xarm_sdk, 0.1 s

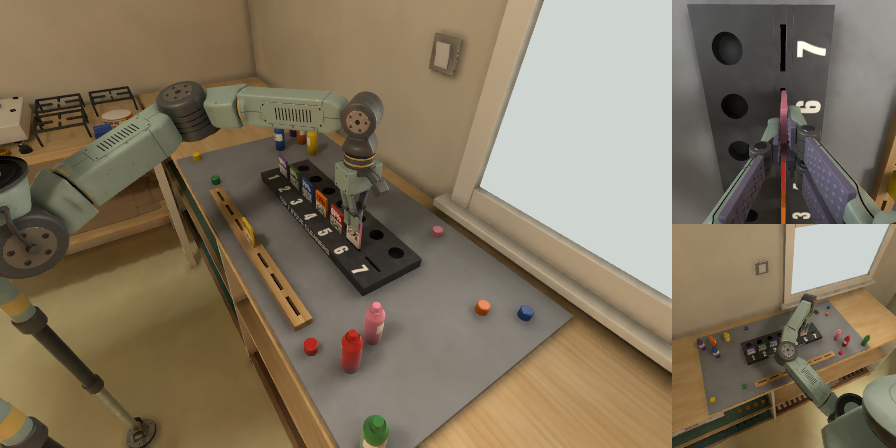R 804 -134 117, 0 0 -100, -100 1 0, 5. Base. Camera 431 -614 606, 43 64 -64, 84 -54 2
arm.set_servo_cartesian([803.8, -134.0, 116.7, 179.9, -0.1, -90.4])
arm.set_gripper_position(35)
base.move(0.0, 0.0, 0.0)

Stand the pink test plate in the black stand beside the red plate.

arm.set_servo_cartesian([803.5, -135.0, 113.7, 179.9, -0.1, -90.4])
arm.set_gripper_position(0)
